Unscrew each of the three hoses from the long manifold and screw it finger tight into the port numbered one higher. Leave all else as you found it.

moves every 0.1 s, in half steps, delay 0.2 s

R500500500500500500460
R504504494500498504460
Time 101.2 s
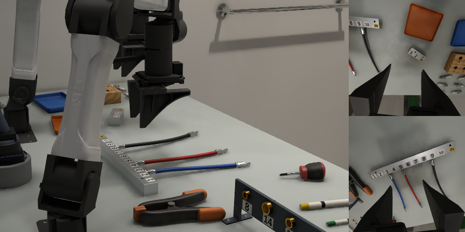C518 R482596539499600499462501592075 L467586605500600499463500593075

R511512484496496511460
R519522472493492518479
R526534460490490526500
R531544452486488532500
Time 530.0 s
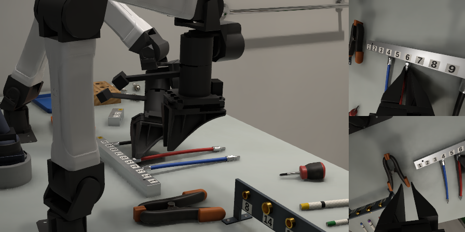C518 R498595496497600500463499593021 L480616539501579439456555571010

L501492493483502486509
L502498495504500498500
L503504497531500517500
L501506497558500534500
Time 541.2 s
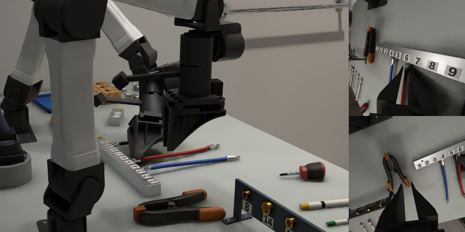C518 R498595496497600500463499593021 L480616539505574433459562567019

L490502502586500552500
L492502501567500539500
L492506501542500526488
L494504501516500511500
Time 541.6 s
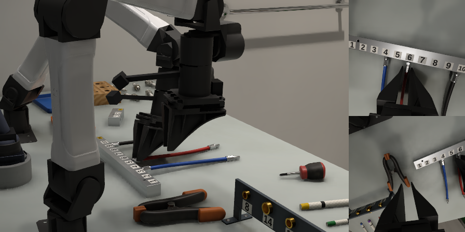C518 R498595496497600500463499593021 L481617539480595477448509585019

L497500497496500500500
L497498497469502483500
L497498497440502467496
L496496495419502454500
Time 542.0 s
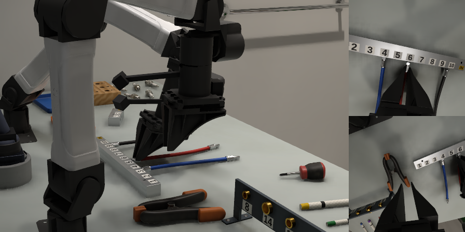C518 R498595496497600500463499593021 L480617539471595492448491585010

L496494495412502448500
L496492495410502447500
L495488498413502450500
L497488497435502460500
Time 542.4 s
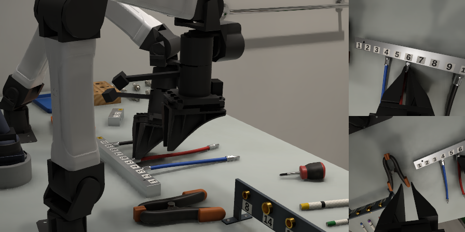C518 R498595496497600500463499593021 L481616539493589455451536579010

L496488495458502474510
L499494492484502487500
L501498491504502498500
L499504494531500517500
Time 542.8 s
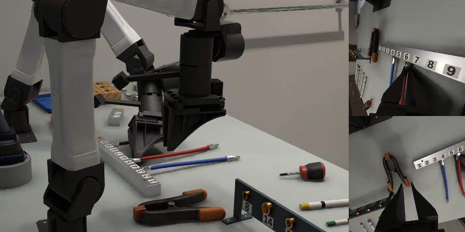C518 R498595496497600500463499593021 L480616539510564424464573557016

L500508496560500533500
L503508497577500543500
L500510500587500550500
L493508503589500555500
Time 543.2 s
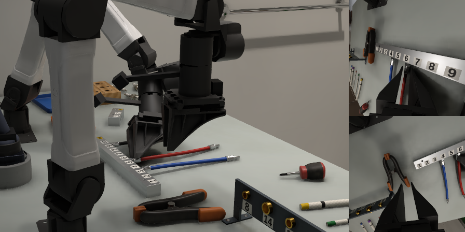C518 R498595496497600500463499593021 L480616538505575434459562567020

L491504504586500552500
L490504502568500541500
L492506501543500525487
L494508501
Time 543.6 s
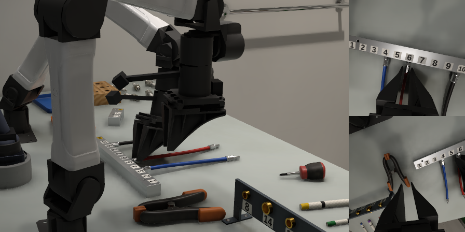C518 R498595496497600500463499593021 L480617539480595477448509585020

L497508499509500507500
L497508499
hold
hold
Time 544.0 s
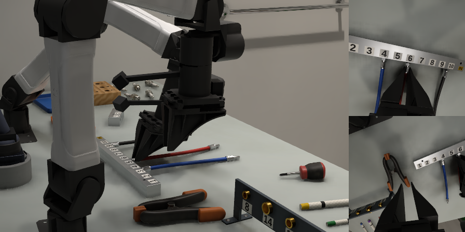C518 R498595496497600500463499593021 L480617539470595494448489585010

L497508499503500503512
hold
hold
hold
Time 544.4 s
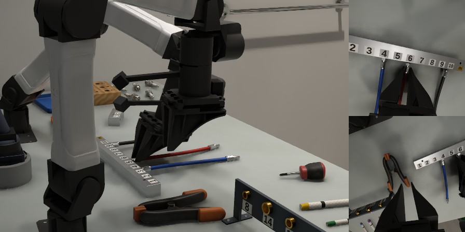C518 R498595496497600500463499593021 L480617539469595494448488585022

L499504498
L504498498
L506488499
L506478499
L506474499502502499500
L504476498500502496500
